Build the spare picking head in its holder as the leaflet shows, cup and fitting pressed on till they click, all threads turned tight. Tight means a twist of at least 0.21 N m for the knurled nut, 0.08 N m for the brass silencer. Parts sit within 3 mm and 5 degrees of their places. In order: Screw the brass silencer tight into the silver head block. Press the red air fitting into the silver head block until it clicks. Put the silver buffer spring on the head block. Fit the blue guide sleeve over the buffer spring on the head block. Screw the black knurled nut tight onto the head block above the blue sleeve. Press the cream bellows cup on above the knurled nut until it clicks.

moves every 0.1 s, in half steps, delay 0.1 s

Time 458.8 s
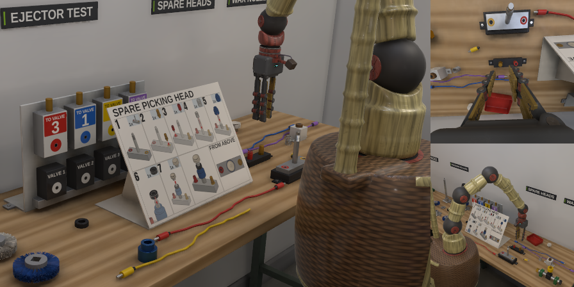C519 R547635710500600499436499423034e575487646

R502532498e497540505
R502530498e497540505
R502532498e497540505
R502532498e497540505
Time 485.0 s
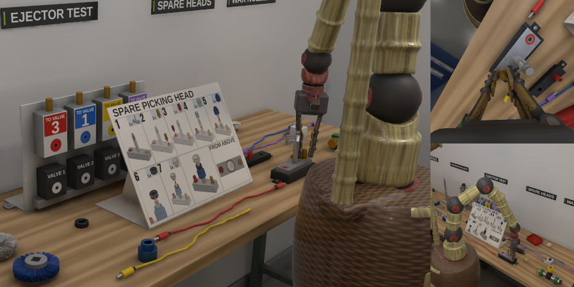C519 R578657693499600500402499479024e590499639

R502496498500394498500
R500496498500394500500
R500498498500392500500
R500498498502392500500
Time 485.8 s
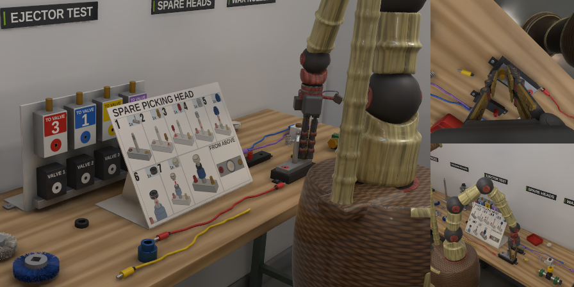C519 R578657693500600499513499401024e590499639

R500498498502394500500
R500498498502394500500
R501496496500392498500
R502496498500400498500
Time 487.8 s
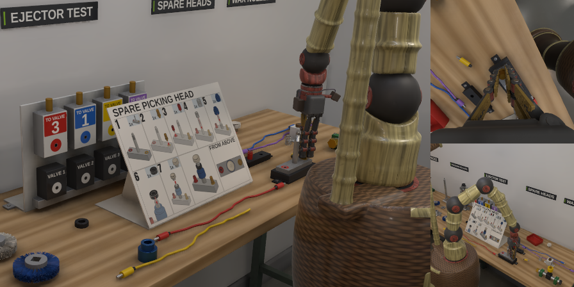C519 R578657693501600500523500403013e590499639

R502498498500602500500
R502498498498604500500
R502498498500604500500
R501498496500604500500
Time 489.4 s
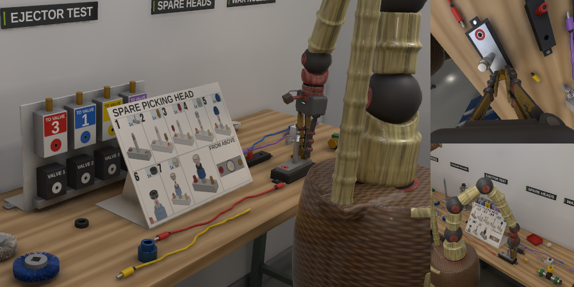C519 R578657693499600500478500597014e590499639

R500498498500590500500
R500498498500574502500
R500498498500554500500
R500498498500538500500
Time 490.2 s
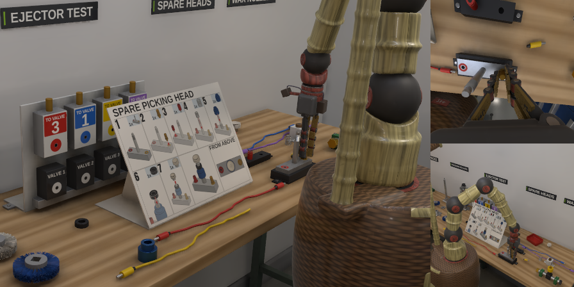C519 R578657693500600500549500587013e590499639

hold
R502496498500502500490
R502496498500506500500
R500496498500512500500
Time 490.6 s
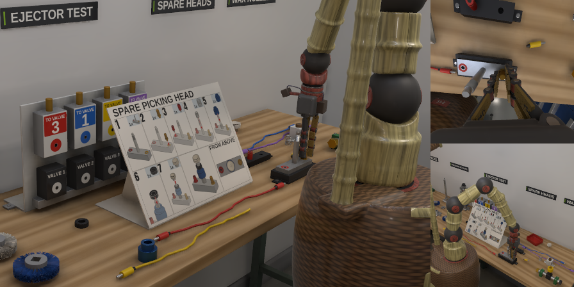C519 R578657693500600501550499587013e590499639

R500496498500520500500
R500496498500528502500
R500498498500536502500
R502498498500550500500
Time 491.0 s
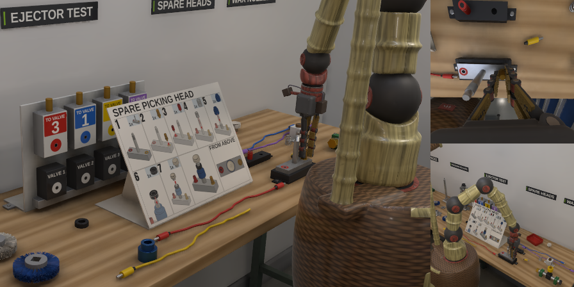C519 R578657693500600500563500578013e590499639

R500498498500558500500
R500498498500542500500
R500498498500524500500
R500498498500514500500
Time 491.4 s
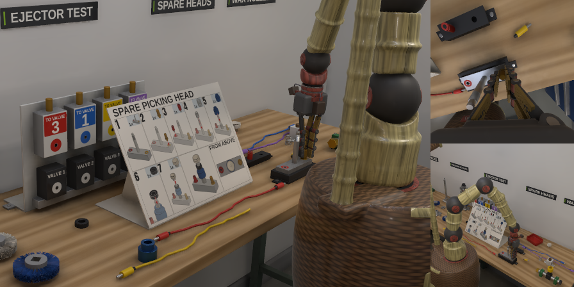C519 R578657693500600500584500555013e590499639

R500498498500512500500
R500498498500512500500
R500498498500510500500
R500498498500506500500
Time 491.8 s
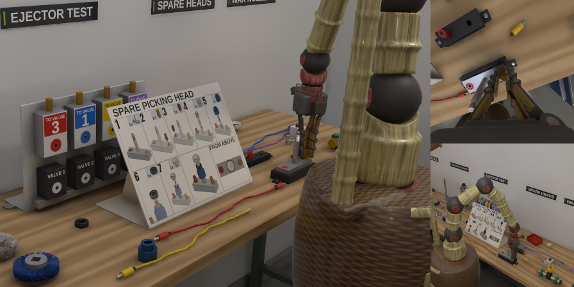C519 R578657693501600500589500546013e590499639

Re494492515
R502498498502502502500
hold
hold
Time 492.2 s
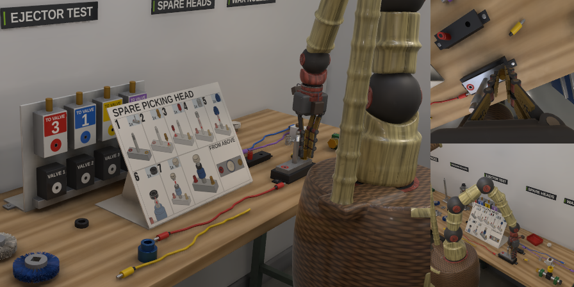C519 R578657693500600500590500544013e590498639

R500498498500500500515
hold
hold
hold
hold
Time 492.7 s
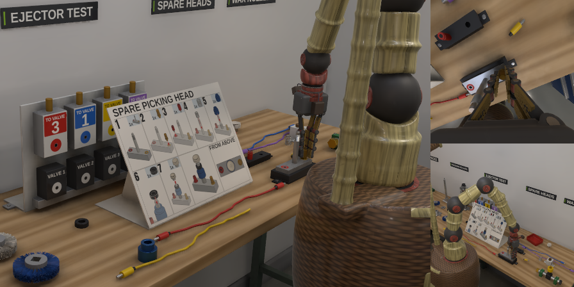C519 R578657693500600501590500544014e590498639

hold
hold
R502496498
R502494498
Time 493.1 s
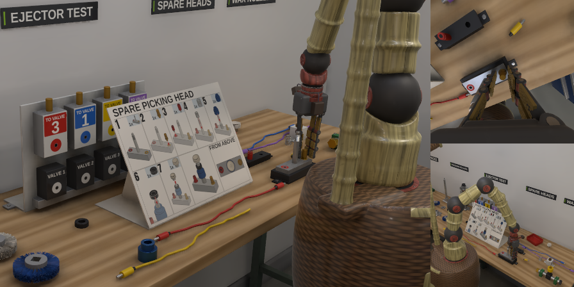C519 R578657693500600501590500544028e590498639

R502480498
R500466498
R496458501500490500500
R489460506500480500500
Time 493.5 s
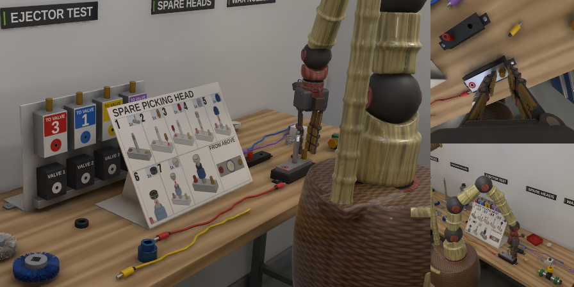C519 R578653693500600501589500545028e591496637

R468472519500474500500
R448488532500472500500
R429502541500470498500
R415508541500470500500
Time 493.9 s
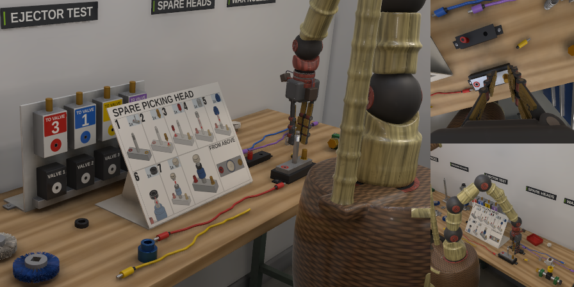C519 R567649700500600501577499564028e586496638

R406512524500472500500
R406510504500476502500
R411508485500484502500
R422508477502492502500
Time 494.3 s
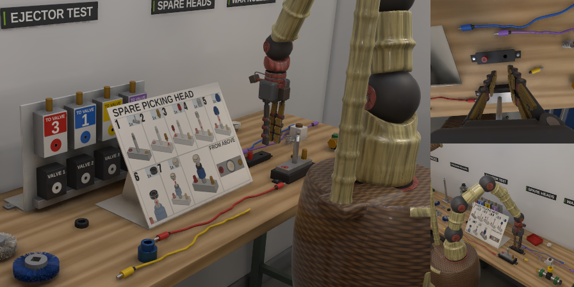C519 R547652702501600500565499576028e575501642

R443510480502496502500
R463510485
R481508493
R493504497
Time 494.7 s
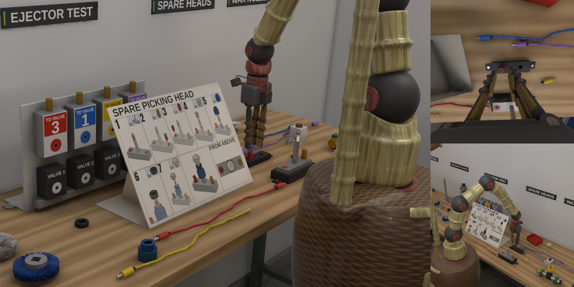C519 R538654699501600501563499577028e570503641

R500500498
hold
hold
R502498500
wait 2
R504496499
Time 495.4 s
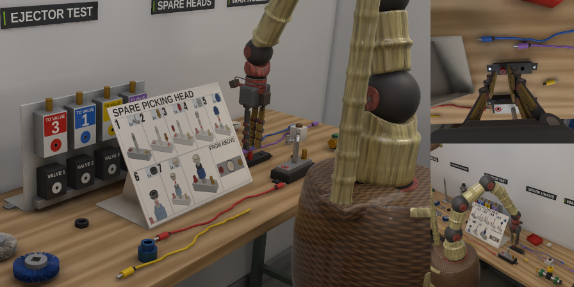C519 R537655699500600501563499577028e570503642

hold
R504498499
R502498500
hold
hold
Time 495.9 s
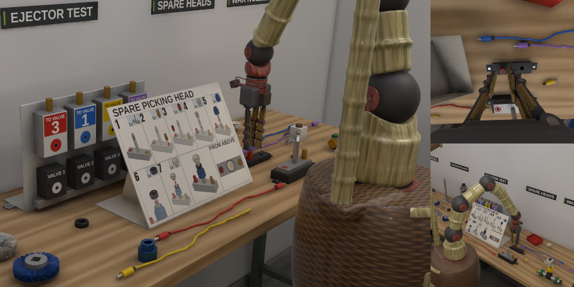C519 R538655699500600501564499577028e570503642

R502510500
R502522500
R504528499
R502524500
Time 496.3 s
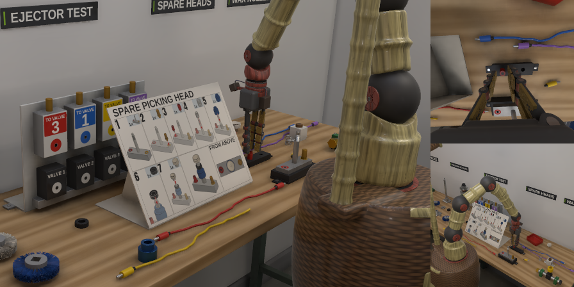C519 R538659700500600501563499577028e569506644

R504518497
R502508498
R502500498
hold
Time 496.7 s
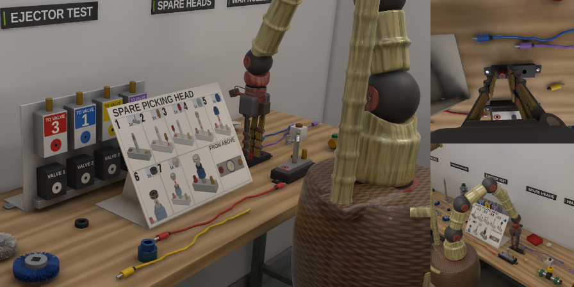C519 R538662700500600501563499577028e568507645

hold
hold
R502498500500500500472
hold
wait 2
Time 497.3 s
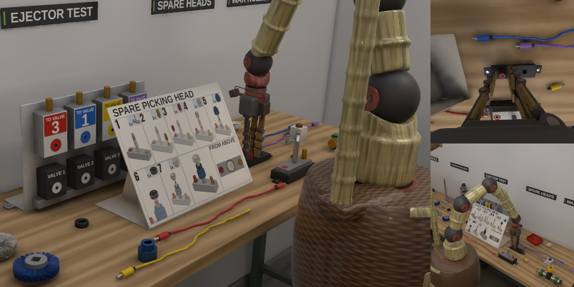C519 R538662700500600501563499577028e568507645

hold
hold
hold
hold
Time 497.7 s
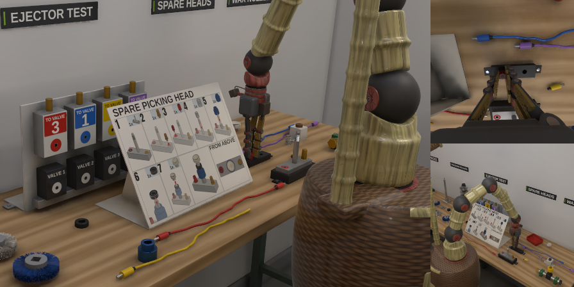C519 R538662700500600501563499577014e568507645

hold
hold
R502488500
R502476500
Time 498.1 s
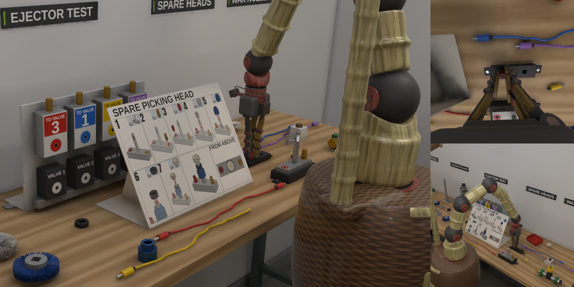C519 R538662700500600501563499577013e568507645

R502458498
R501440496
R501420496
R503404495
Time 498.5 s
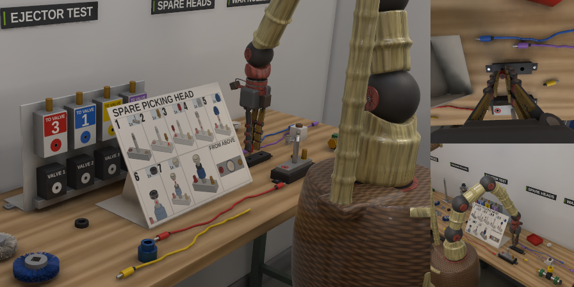C519 R538654699500600501564499577015e570503641

R504400489498500500500
R506402483
R506416475
R509440464
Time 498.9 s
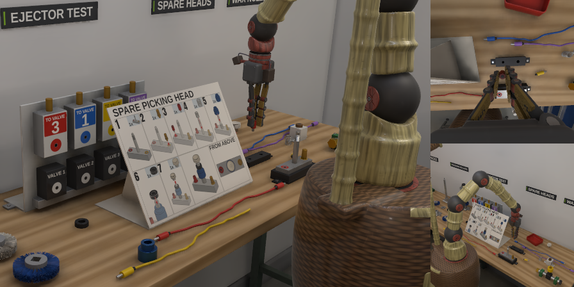C519 R538634697500600501564499577014e576492630

R511474454
R516506445
R528530439
R543544437
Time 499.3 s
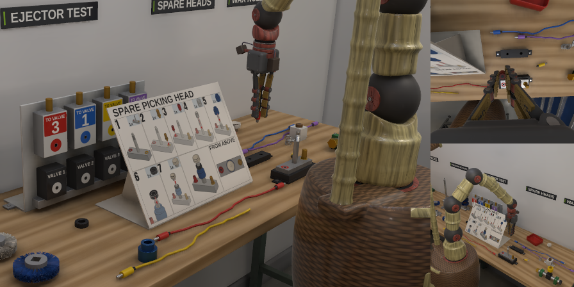C519 R541629686500600501564499577013e581487620

R562550442
R574550455
R572552469
R560558479
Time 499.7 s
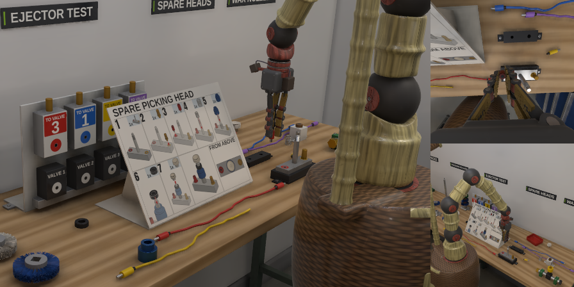C519 R552639676500600501563500577013e584487618

R541554488
R521544493
R507528495
R504514497
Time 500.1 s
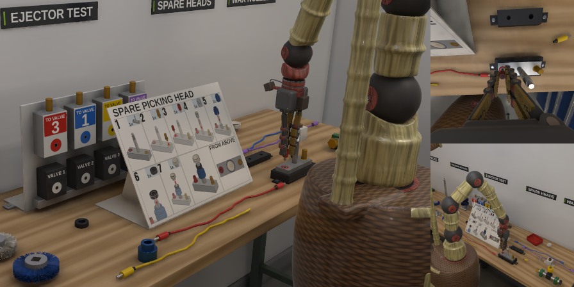C519 R561650673500600500564500577013e584491624

R502504498
R502500498
hold
hold
